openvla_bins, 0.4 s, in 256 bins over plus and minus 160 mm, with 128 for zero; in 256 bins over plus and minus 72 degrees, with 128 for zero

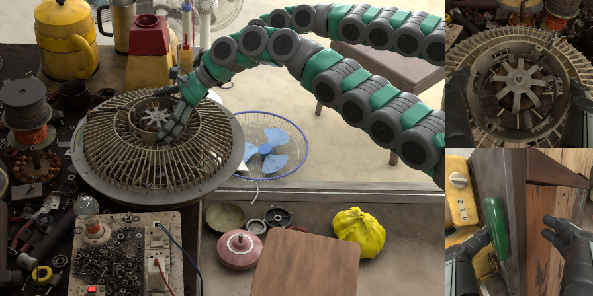R -53 -234 1999, -71 43 55, 70 52 49, 71, tips 0 -45 146, 12 44 147, -12 44 147. L -157 -76 1599, -74 60 31, -24 -66 71, 126, tips 0 78 142, 12 -76 145, -12 -77 144. Camera 1163, 3 -74 -67

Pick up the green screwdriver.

130 128 128 128 128 128 145 128 128 128 128 128 128 128 128 128 128 128 128 128 128 128 246 128 128 128 128 131 128 128 128 128
